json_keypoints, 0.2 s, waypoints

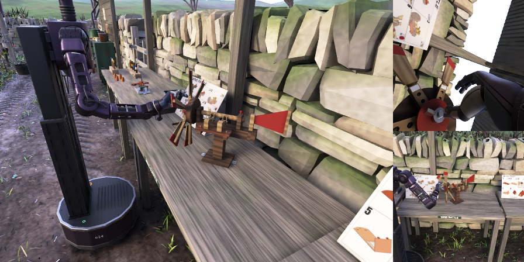R 531 -360 271, 76 -65 2, 46 56 69, 38, tips 17 18 104, 20 68 105, 5 68 105, -8 34 55, -18 32 50. Base. Camera 237 -1351 617, 31 84 -44, 94 -33 3
{"arm": {"points": [439.9, -282.1, 269.3, 517.8, -376.1, 251.3, 544.6, -343.7, 291.0], "thumb": [17.1, 17.7, 103.8], "index": [20.2, 68.1, 105.4], "middle": [5.2, 68.1, 105.1], "ring": [-8.3, 33.7, 55.1], "little": [-17.7, 32.4, 49.6]}, "base": [0.0, 0.0, 0.000]}

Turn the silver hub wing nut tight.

{"arm": {"points": [432.7, -290.1, 259.6, 509.8, -385.0, 241.6, 537.9, -351.1, 281.7], "thumb": [9.1, 14.7, 103.8], "index": [20.3, 68.0, 105.4], "middle": [5.2, 68.6, 105.1], "ring": [-8.4, 33.6, 54.3], "little": [-17.5, 32.5, 49.1]}, "base": [-0.1, 0.6, -0.001]}
